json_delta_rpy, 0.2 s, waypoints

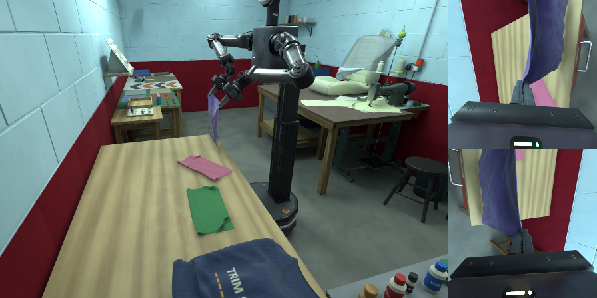R 407 -118 1093, 69 12 -71, 70 12 70, 2. L 409 142 1093, 69 -12 -71, -70 13 -70, 2. Base. Camera 788 1480 1463, -26 -87 -42, -96 29 0

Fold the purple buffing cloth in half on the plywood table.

{"right": {"position": {"x": -5.0, "y": -0.3, "z": -14.5}, "rotation": {"roll": -0.1, "pitch": 0.7, "yaw": 0.0}, "grip": 0.00}, "left": {"position": {"x": -5.9, "y": 0.7, "z": -14.9}, "rotation": {"roll": 0.0, "pitch": 0.8, "yaw": 0.0}, "grip": 0.00}, "base": {"forward": 0.1, "left": 0.0, "turn_left": 0.0}}
